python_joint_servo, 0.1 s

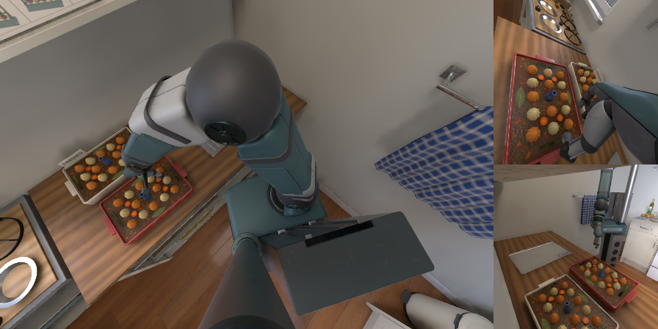R joints -65 20 118 10 -8, 262 463 193, 4 -12 -99, 31 94 -11, 37, tips 15 11 113, 15 82 113, 7 43 74. Torso joints 644. Base. Camera -6 159 790, 35 -9 -93, -25 -97 0
arm.servo_j([-1.139, 0.351, 2.067, 0.180, -0.140])
arm.gripper.move(0.037)
arm.move_thumb(0.015, 0.011, 0.113)
arm.move_index(0.015, 0.082, 0.113)
arm.move_middle(0.007, 0.043, 0.074)
torso.move(0.644)
base.move(0.000, 0.000, 0.000)

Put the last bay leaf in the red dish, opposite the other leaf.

arm.servo_j([-1.119, 0.331, 2.126, 0.074, -0.053])
arm.move_thumb(0.015, 0.011, 0.112)
arm.move_middle(0.007, 0.044, 0.074)
base.move(0.000, 0.000, 0.001)
